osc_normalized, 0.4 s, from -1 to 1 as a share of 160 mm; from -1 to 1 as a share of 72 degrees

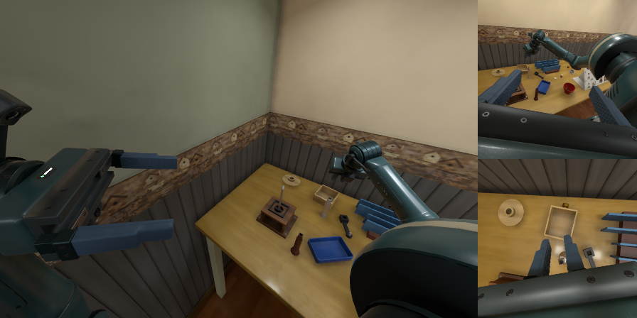R 409 -614 192, 37 -35 -86, -70 -71 -1, 22. L 290 -14 468, -14 -97 -22, -99 15 -2, 110. Base. Camera 111 -37 613, 77 -34 -54, -41 -91 0

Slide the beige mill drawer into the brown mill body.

[0.061, -0.312, -0.520, 0.103, 0.069, -0.255, 0.59, 0.000, 0.000, 0.000, 0.000, 0.000, 0.000, -1.00, 0.000, 0.000, 0.000]
